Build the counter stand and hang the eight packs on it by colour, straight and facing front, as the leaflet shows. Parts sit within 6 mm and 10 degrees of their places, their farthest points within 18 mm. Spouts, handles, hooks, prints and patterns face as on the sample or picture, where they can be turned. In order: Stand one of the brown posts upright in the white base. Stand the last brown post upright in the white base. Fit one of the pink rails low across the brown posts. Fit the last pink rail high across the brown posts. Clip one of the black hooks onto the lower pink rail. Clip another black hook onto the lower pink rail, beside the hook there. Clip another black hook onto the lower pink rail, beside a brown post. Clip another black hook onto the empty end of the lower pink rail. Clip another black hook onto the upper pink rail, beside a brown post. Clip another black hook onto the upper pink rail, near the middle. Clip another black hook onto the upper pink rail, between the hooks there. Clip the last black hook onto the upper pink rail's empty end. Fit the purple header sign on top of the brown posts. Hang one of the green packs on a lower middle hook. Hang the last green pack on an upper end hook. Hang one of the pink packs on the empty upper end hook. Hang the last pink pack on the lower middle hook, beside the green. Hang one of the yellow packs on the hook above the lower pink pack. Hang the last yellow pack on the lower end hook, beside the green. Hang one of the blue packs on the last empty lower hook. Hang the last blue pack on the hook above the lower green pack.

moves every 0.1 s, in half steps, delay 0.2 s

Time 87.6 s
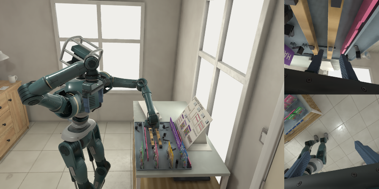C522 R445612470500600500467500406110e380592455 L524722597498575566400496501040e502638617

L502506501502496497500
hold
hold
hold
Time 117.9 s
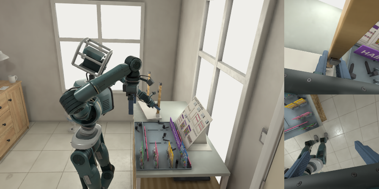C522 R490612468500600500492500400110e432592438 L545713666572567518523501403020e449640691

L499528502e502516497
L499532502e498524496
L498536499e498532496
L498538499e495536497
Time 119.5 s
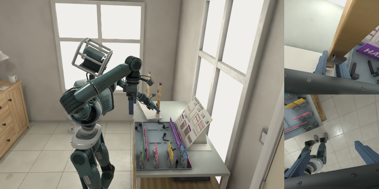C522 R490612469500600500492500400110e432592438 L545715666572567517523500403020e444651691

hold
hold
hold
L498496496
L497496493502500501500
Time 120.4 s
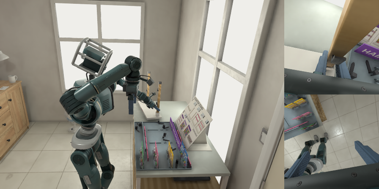C522 R490612469500600500492500400110e432592438 L544714665572567517523500403020e444650691

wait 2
L499504502
L499508502
L499512502
L499512502
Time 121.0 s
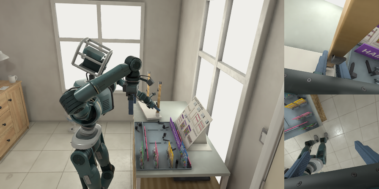C522 R490612468500600500492500400110e432592438 L545715665572567517523500403020e444651691

hold
hold
hold
L496500502501498498500
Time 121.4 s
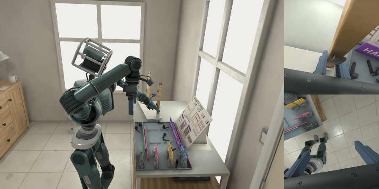C522 R490612468500600500492500400110e432592438 L545717665572567517523500403020e444652690

L496502502
L496502502503500499500
L496502502503500499500
hold
hold
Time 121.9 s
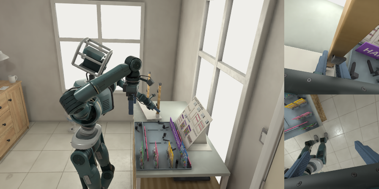C522 R490612468500600500492500400110e432592438 L545717665573567517523501403020e444653690

L497504501
L497506501
L497508501
L497510501e495516497
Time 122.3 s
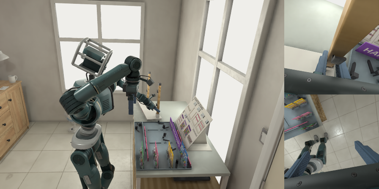C522 R490612468500600500492500400110e432592438 L545717665573566518523501403020e444653690

hold
hold
hold
L500500500500500500500
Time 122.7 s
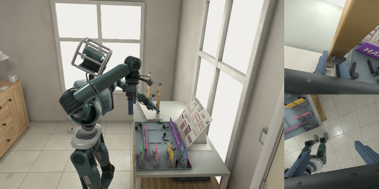C522 R490612468500600500492500400110e432592438 L545717665573566518523501403020e443655690

hold
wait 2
L502502501500500500516
hold
hold
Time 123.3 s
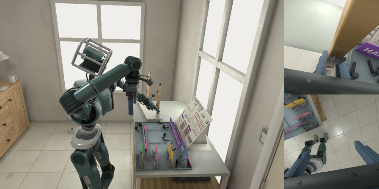C522 R490612468500600500492500400110e432592438 L545717665573566518523501403021e443655690

L498500499
L496500499
L491498499
L483494496e491490503
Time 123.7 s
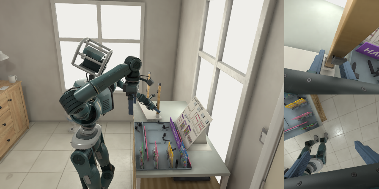C522 R490612468500600500492500400110e432592438 L545717665573566518523501403036e443655690

L472482491e484480506
L466470482e483472508
L468462465
L477464447
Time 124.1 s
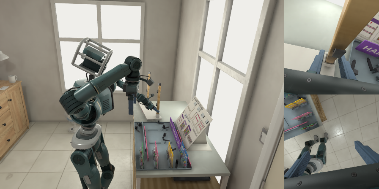C522 R490612468500600500492500400110e432592438 L540714664573566518523501403036e440650691

L492466425
L500472416501500503488
L505480427e532572473
L506484439500500500500e549512487
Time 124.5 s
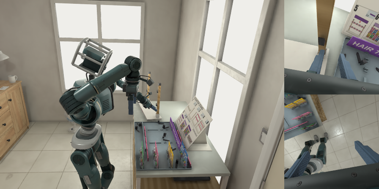C522 R490612468500600500492500400110e432592438 L536707651573566518523501403035e442660689

L507486449e555480496
L506486451e555482493
L505484441e559498483
L506482432e562512474
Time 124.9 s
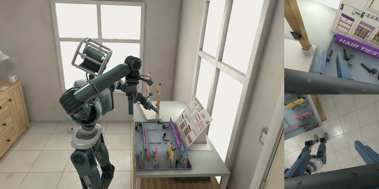C522 R490612468500600500492500400110e432592438 L538703638573566519523502403024e453661686

L506486444e550514475
L504490464e531510482
L503496485e514504493
L501500496
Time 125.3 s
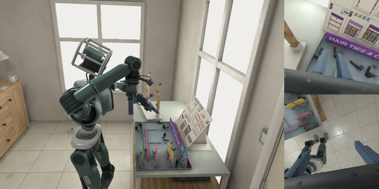C522 R490612468500600500492500400110e432592438 L539700626573566519523502403024e463663681

hold
hold
B500501499
B498506494
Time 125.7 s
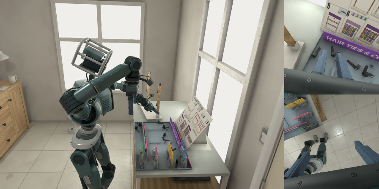C522 R490612468500600500492500400110e432592438 L539700625573566518523502403024e464663681

B496513488
B495520482
B494525477
B493529473
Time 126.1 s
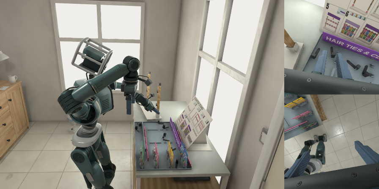C522 R486612471500600500489500401110e427592442 L540700626573566516520502402024e467663684

B492533470
B491535468
B491536467
B491535468
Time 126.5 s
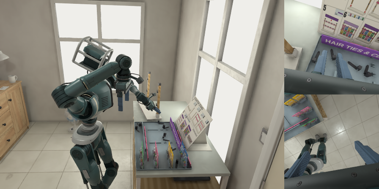C522 R476612479500600500481500402110e415592455 L543700628575566510512502401024e475663693

B492532470
B493529473
B494525476
B495519482
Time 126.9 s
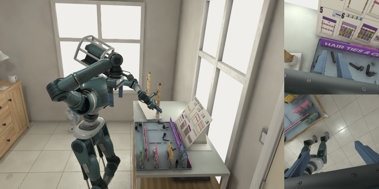C522 R467612488500600500472500404110e403592470 L547700631575566503502502400024e485663701

B497513488
B498506494
hold
hold
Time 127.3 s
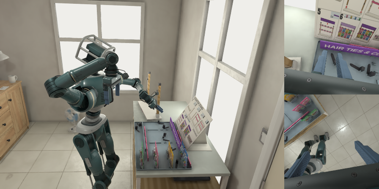C522 R463612493500600500468500405110e398592477 L549700632575566500498501400024e490663705

hold
hold
L497502491502502501504
L493506478502506504500
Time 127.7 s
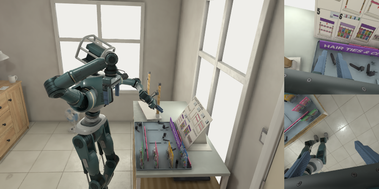C522 R463612492500600500468500405110e398592477 L548700632575566500498502400024e489663705

L485510457507512507500
L479516441510518511500
L472520422513524513500
L469524413513528516496
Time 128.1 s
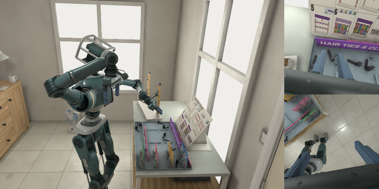C522 R463612492500600500468500405110e398592477 L545702623572570497490506401028e493667699

L468524407513530516500
L467524409513530516500
L467522411512530515500
L468522414512532515500
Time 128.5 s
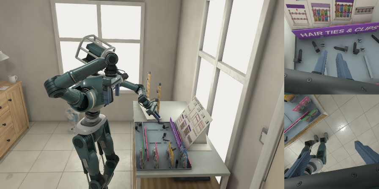C522 R463612492500600500468500405110e398592477 L539707604562578490468513406024e500674684

L469522415510534514500e525506433
L470520418510534514500
L469520423508532513500
L470520425508532513500
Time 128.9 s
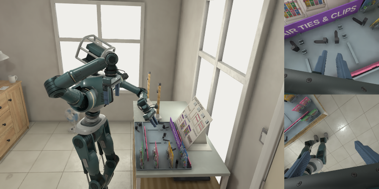C522 R463612492500600500468500405110e398592477 L532712586550585484445517418024e505676669

L473518428507534512500
L474516430505534511500
L473516432504534512500
L473516435504534512500
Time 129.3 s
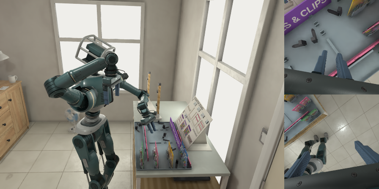C522 R463612492500600500468500405110e398592477 L526716571538590478426515435024e508677657

L476514439502536511500
L478512442501536510500
L479510448499534509500
L479512452499534509500
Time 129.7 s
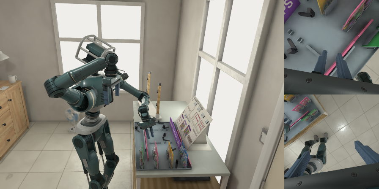C522 R463612492500600500468500405110e398592477 L521719558524593472411510456024e509676647

L482510457499536509500
L484508463497536508500
L486506470497532505500
L488506475497526505500
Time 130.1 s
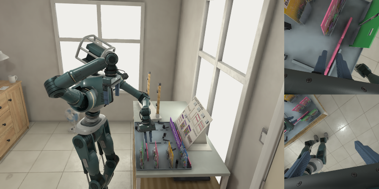C522 R463612492500600500468500405110e398592477 L517721548510594467402504481024e509675641

L492504483499518504500
L495502489499510504500
L498500496499504502500
hold
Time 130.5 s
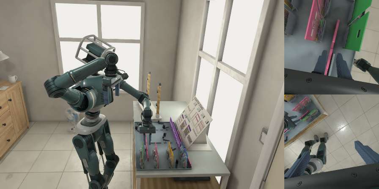C522 R463612492500600500468500405110e398592477 L515722544502594465400500495024e509675638

hold
hold
L501506498
L501510496
L499520490
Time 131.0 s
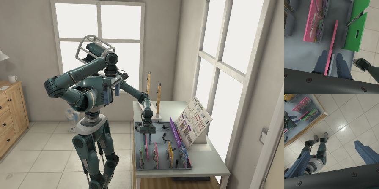C522 R463612492500600500468500405110e398592477 L515722544502594465400500496024e509675638

L500530486
L501536484
L503536485
L500530488
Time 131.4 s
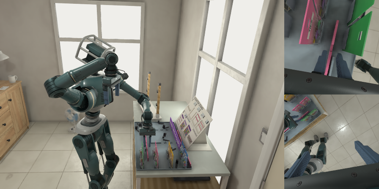C522 R463612492500600500468500405110e398592477 L515727542501594465400500496024e507677635

L498524492
L501514496
L501508496
hold
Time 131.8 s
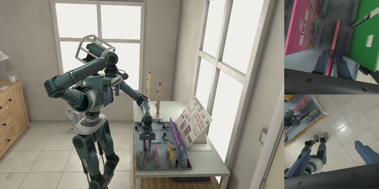C522 R463612492500600500468500405110e398592477 L515733540502594465400500496024e505679633

hold
L500498500500500500476
hold
hold
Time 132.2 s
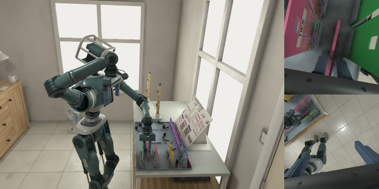C522 R463612492500600500468500405110e398592477 L515734539502594465400500496024e505679633

hold
hold
hold
hold
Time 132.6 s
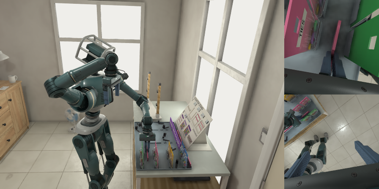C522 R463612492500600500468500405110e398592477 L515734539502594465400500496006e505679633

hold
L500494500
L500486500
L500472500
L500462500
L500456500
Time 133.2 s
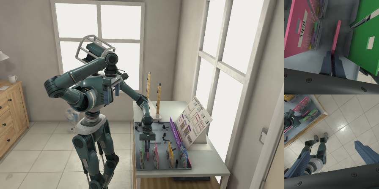C522 R463612492500600500468500405110e398592477 L515732539502594465400500496006e506678633

L500458500
L500468500
L500482500
L500490500
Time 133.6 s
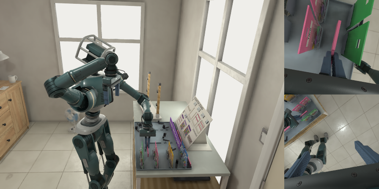C522 R463612492500600500468500405110e398592477 L515723539502594465400500496006e508674633

hold
hold
hold
L501496510501500498500
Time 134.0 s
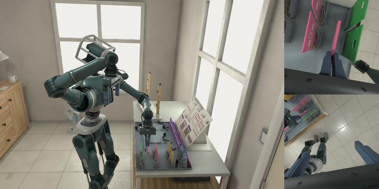C522 R463612492500600500468500405110e398592477 L515721539502594465400500496006e508674633

L502492523
L502482544
L502472563502498501500
L502464580
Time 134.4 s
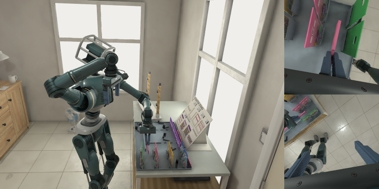C522 R463612492500600500468500405110e398592477 L515719544502594465400501495006e509673638

L503460593500496500500
L503462598500496500500
L503464600502496501500
L503464600
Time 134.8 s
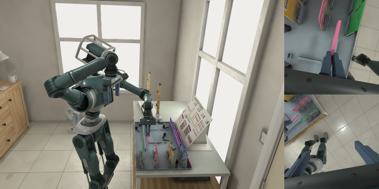C522 R463612492500600500468500405110e398592477 L516711563504594465400501493006e511671656

L503466600502496501500
L503470600
L504470603502496501500
L506470604502496501500
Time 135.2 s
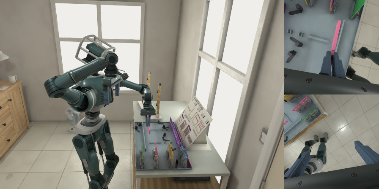C522 R463612492500600500468500405110e398592477 L517704584504594465401501490006e509666676

L504472603
L504476603499496502500
L504476603
L504478603502496501500
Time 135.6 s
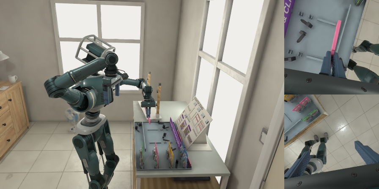C522 R463612492500600500468500405110e398592477 L518698606505594465401500487006e499658698

L503478605503496499500
L503480605500496500500
L504480603500496500500
L505484606502496501500
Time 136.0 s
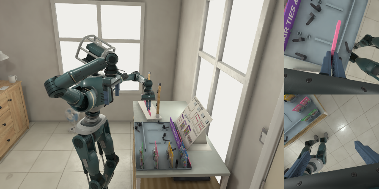C522 R463612492500600500468500405110e398592477 L519693628506594465401500484006e483645715

L505486606502496501500
L505488606500496500500
L505490606500496500500
L507494603502496501500e437454509
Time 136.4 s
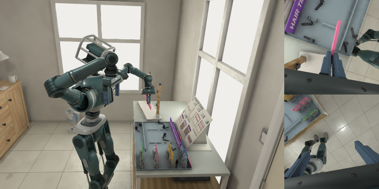C522 R463612492500600500468500405110e398592477 L519690651506594466402500481006e464628723

L513496597502496501500e451474506
L524500580
L534504561501498498500
L542506537
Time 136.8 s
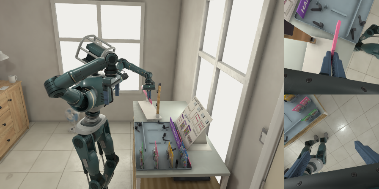C522 R463612492500600500468500405110e398592477 L522689671507594466402499478006e454621725

L542508523
L534506510
L523502505
hold
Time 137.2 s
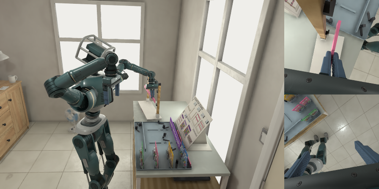C522 R463612492500600500468500405110e398592477 L531690677508594466402500478006e458625724

L502500501
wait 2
L502502501
L506502502
L511506502
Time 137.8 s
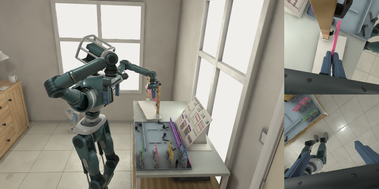C522 R463612492500600500468500405110e398592477 L532690678508594466402500478006e459625724

L512508503502500501500
L512508503
L511510502
L506512502
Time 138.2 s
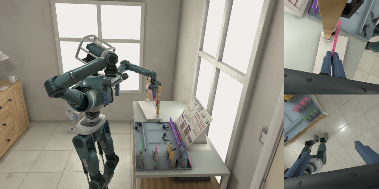C522 R463612492500600500468500405110e398592477 L534692678507594467402500478006e462627724

L503514502
L502516501
L500518500
L500518500
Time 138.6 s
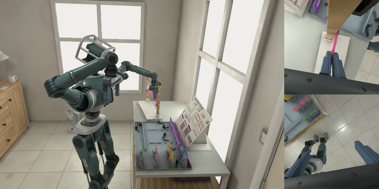C522 R463612492500600500468500405110e398592477 L535694679507594467403500478006e463628724

L498518499
L498514499
L500510500
L500504500
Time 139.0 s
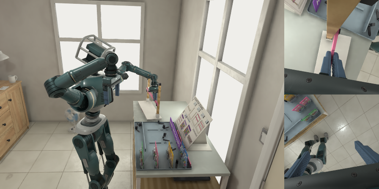C522 R463612492500600500468500405110e398592477 L535698679507594467402500478006e463628724

hold
hold
L500502500500500500513
hold
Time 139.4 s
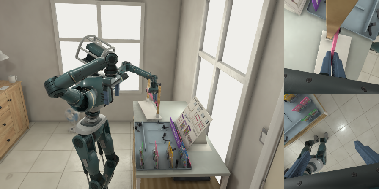C522 R463612492500600500468500405110e398592477 L535699678508594466402500478006e463628724

hold
hold
L500498500
L500492500
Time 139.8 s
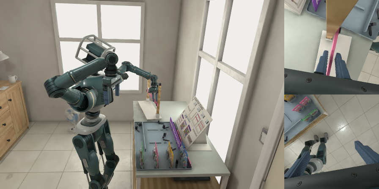C522 R463612492500600500468500405110e398592477 L535699678508594466402500478019e463628724

L498484499
L494478498
L482472498
L466470494
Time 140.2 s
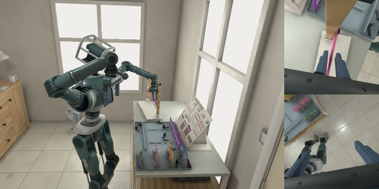C522 R463612492500600500468500405110e398592477 L534696678508594466402500478019e462628724

L447472487500500500505
L426476482
L415480480
L409480478e427458495
